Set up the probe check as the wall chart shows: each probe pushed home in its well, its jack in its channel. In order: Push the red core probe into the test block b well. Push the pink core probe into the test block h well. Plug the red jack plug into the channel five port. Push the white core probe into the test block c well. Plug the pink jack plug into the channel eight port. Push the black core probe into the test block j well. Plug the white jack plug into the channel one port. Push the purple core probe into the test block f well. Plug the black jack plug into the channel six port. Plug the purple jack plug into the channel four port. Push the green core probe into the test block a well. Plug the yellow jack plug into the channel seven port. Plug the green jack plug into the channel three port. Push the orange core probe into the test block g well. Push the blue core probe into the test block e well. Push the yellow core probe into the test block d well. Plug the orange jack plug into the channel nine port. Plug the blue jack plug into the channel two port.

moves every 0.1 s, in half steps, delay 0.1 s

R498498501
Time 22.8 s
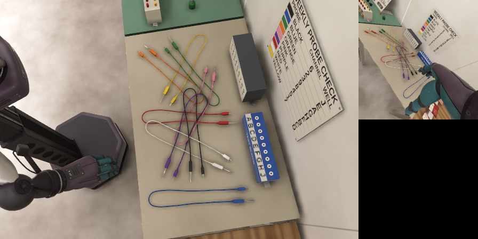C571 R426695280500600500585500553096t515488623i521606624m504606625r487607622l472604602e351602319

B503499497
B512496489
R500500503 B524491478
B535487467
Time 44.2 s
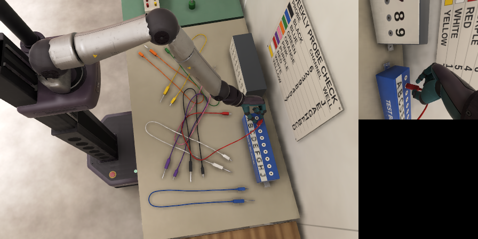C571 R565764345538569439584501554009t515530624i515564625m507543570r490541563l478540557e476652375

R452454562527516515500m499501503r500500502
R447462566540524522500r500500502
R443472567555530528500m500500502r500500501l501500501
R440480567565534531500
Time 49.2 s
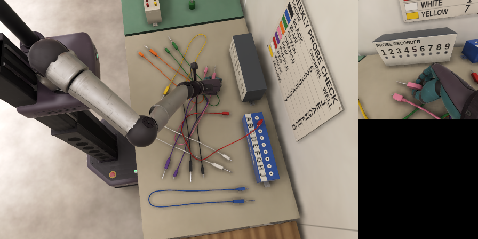C571 R525789402510574566599500485007t515531624i515563626m507544574r490540566l478539560e459697310

Rt500504500i501494500
R498498501t500504499i501495499
Rt501514495i502487495m500500497r500500498l500501498
Rt503523490i504479490r500500497l501500497
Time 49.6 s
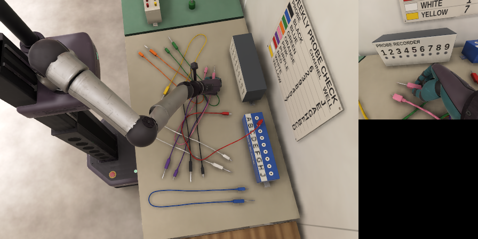C571 R525788402510574566599500484003t515534625i516559626m506544574r490540566l478539560e459697310

Rt503525489i504476489m500500497l501501497
Rt503525490i503475489m500500497r500500497l501501497
Ri501475488m500500497r500500497
Rt506524490m500500497l500500498
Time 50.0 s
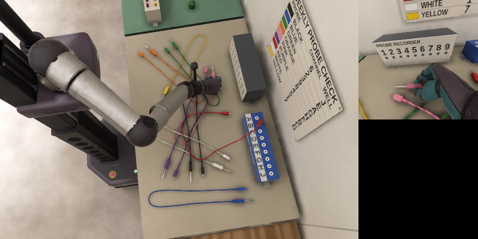C571 R525788403510574566599500484000t513536624i518559626m507544570r490540562l479540556e459697310

Rt505520493i503480492r500500498l500500498
Rt502508498i502492498m500500501r500501500l501500500
Rt499499500i501501500r500500501l500500501
Rt499497500i499503500r500500502
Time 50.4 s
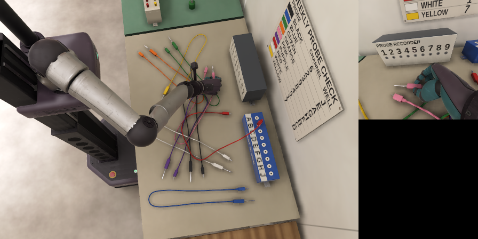C571 R525788403510574566599500485000t514536624i519559626m507544568r490540560l479540554e459697310

Rt499497500i499503500
hold
hold
Rt501499500m500500502r500500502l500500502
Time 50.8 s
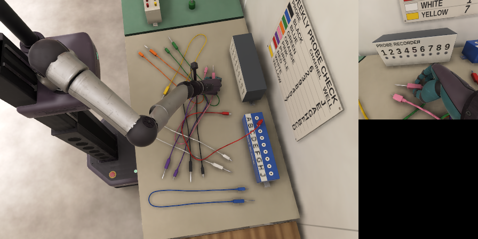C571 R525788403510574566599500485006t513532624i517562626m507544570r490540562l478540555e459697310

Ri499500499m500500503l501499503
Rt502499500m500500504r500500502
Rm500500502r500500502l500500502
R497500500i499500500m500500502r500500502
Rl500500501
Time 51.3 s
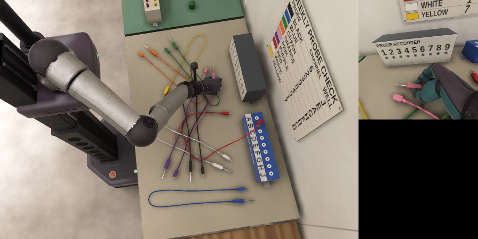C571 R525789403510574566599500485007t515531624i516562625m507544574r490540566l478539559e459697310

hold
hold
Rt500504500i500496500
hold
Rt500504500i500495500
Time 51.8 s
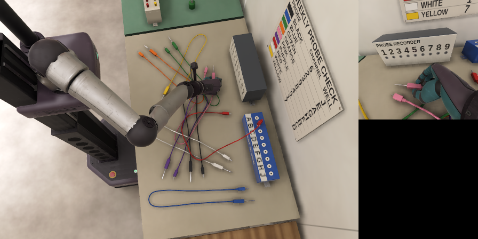C571 R525789403510574566599500485004t515533624i515561625m507544574r490540566l479539559e459697310

Rt500501499i500498499
Rt501510497i502490496m500500498r500500498l500500499
Rt502518494i503482493m500500497r500500497l501500497
Rt503522492i504480492
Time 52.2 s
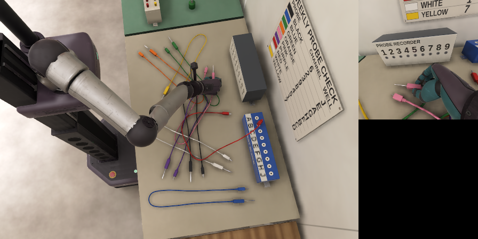C571 R525789403510574566599500485002t515534624i516559625m507544573r490540565l479539559e459697310

Rm500500497r500500497l501501497
Ri503480492m500500497r500500497l500500498
Rm500500497l500500498
Rm500500497r500500497l500500498
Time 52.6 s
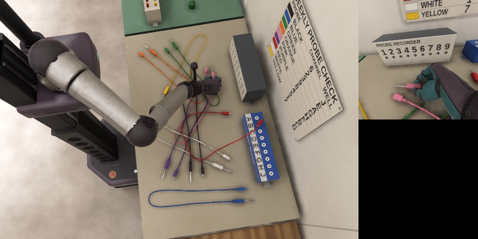C571 R524789403510574566599500485001t515535624i518558625m507544570r490540561l479540555e459697310

hold
Rm500500497r500501497l500501498
hold
Rm500500497l500501498
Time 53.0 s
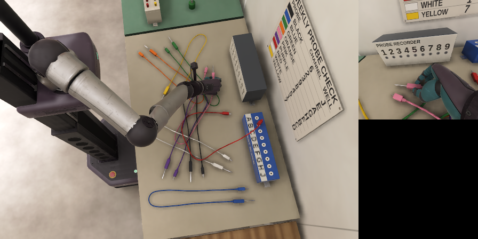C571 R524789403510574566599500485001t515535624i516558625m507544566r490541558l479541552e459697310

Rt504521492m500500497r499501499
hold
Re511486507
Rm500501499r500501499l500501499e526466520
Re541450537
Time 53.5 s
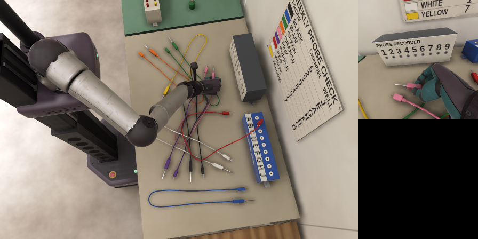C571 R524789402510574566599500485001t515535624i516558625m507544563r490541557l478541551e459696311

Re548436546
Re550432555
Re550430565
Re549432576
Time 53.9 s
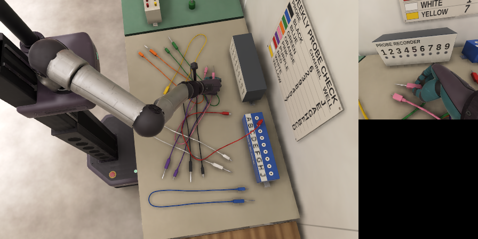C571 R524789403510574566599500485001t516535624i516558625m507545562r490542556l478542551e466687317

Re546434586
Re542440594
Re537446600
R500490500e527450583
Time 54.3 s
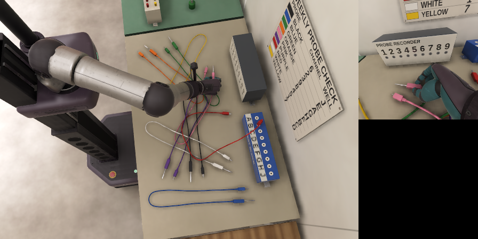C571 R524789402510574566599500485001t516535624i516558625m507545562r490542556l478542551e474676330

R500480500
R499460498506500498500
R498444497513500497500
R498430494529500495500
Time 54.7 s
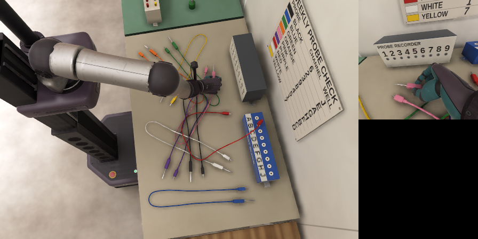C571 R525786403511574567599500485001t516535624i516558625m507545562r490542556l478542551e477669340

R498422494548500493500
R497418492564500491500
R498416491575500490500e451564394
R497414492574498488500
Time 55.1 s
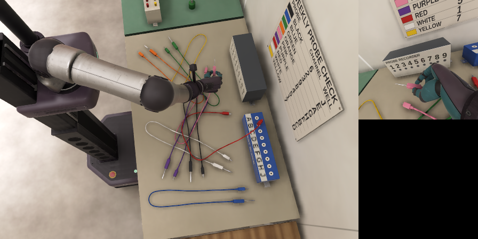C571 R525772403514552584599500484001t516535624i516558625m507545562r490542556l478542551e470672321

R497414492567498488500
R501414484
R510416470515500496500
R521422443482500499500
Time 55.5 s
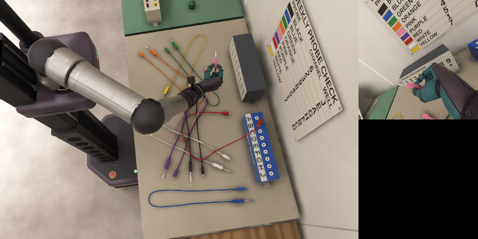C571 R525756401515521597599500484001t516535624i516558625m507545562r490542556l478542551e465673313

R532432417456500499500
R540442398436498496500
R546450386427496494500
R549456381421492490500
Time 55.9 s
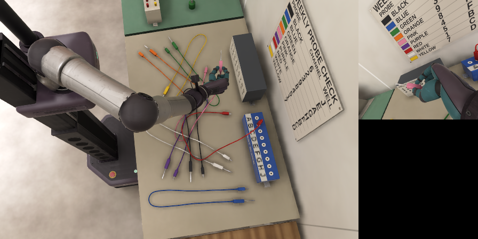C571 R530747389515539591599496485001t516535624i516558625m507545562r490542556l478542551e464656312

R550464378421490486500e476392531
R551472377419486484500
R550480375419482484500
R553482376419480484500
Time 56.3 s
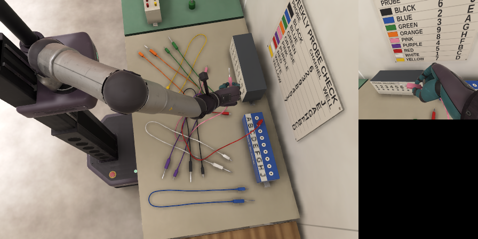C571 R539742366515578561598483497001t516535624i516558625m507545562r490542556l478542551e459633318

R551488377418476483500
R552490378418474483500
R550494378418474483500
R551496380419476484500
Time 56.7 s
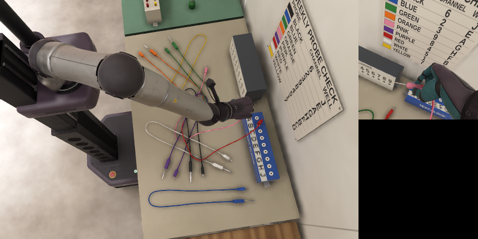C571 R547741346518595527596477517001t516535624i516558625m507545562r490542556l478542551e459629323

R549500381419476484500
R549500381419478484500
R548502382419480487500
R546504383421486486500
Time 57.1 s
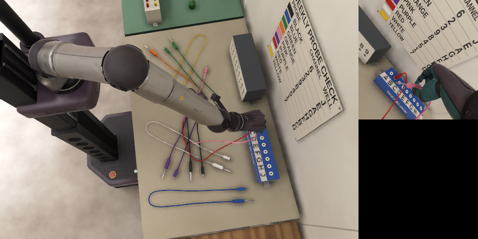C571 R557742321527594480589484543001t517535624i516558625m507545562r490542556l478542551e463631329

R548504389422488484500
R553508406434492483500
R562512427447494483500
R562520457465496487500
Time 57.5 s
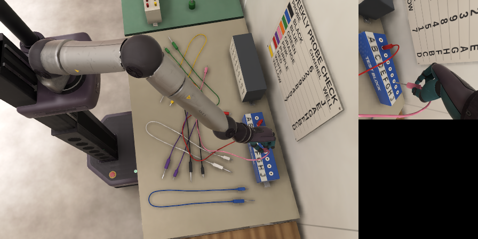C571 R565743304535578449585496552001t517535624i516558625m507545562r490542556l478542551e470637340

R558528483479498493500
R544526498
R528520504
R512512503
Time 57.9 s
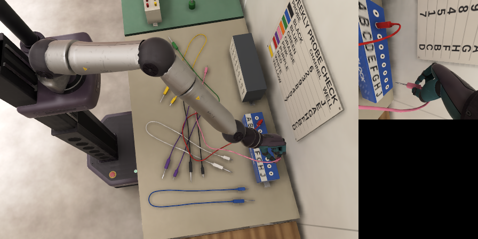C571 R575746298539568438584500554001t517535624i516558625m507545562r490542556l478542551e475649345

hold
R500500500t501521492r500501500
hold
hold
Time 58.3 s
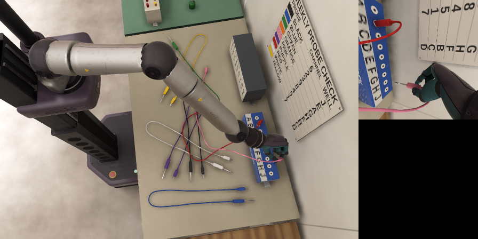C571 R577748298540567438584500554001t517535624i516558625m507545562r490542556l478542551e476652345

hold
R490508497499500498500
R485518497498500497500
R485530497495500496500
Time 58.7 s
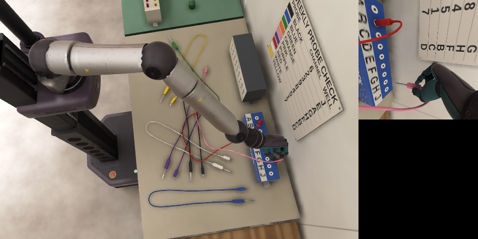C571 R577748298540567437584500554001t516535624i516558625m507545562r490543556l478542551e476652345

R490534500
R494530499
R497524502499500498500
R497512500
